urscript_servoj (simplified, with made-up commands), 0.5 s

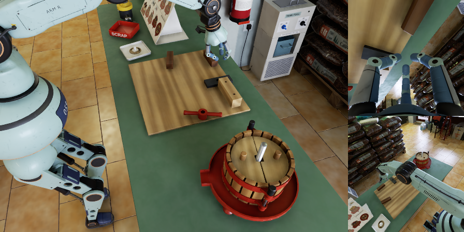R joints -9 67 47 -5 43 11, 743 107 850, 31 1 -95, 95 0 31, 23, tips 0 -20 146, 17 10 146, -17 9 146. Torso joints 302. Base. Camera 307 -737 1491, 17 65 -74, 96 -28 -3
servoj([-0.1527, 1.1686, 0.8119, -0.0816, 0.7437, 0.1966])
rq_move(213)
set_thumb([0.000, -0.020, 0.146])
set_index([0.017, 0.010, 0.146])
set_middle([-0.017, 0.009, 0.146])
set_torso([0.302])
set_base([0.000, 0.000, 0.0000])

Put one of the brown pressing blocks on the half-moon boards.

servoj([-0.1531, 1.1701, 0.8096, -0.0814, 0.7449, 0.1966])
rq_move(214)
set_base([0.001, 0.060, -0.0001])
